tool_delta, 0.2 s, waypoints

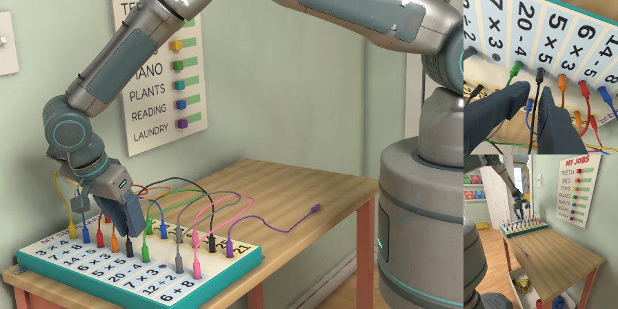R -220 446 1054, 25 91 34, -81 0 59, 18. Base. Camera 535, -2 29 96, 100 5 0

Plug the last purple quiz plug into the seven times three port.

R474500446488516471500 B500500500
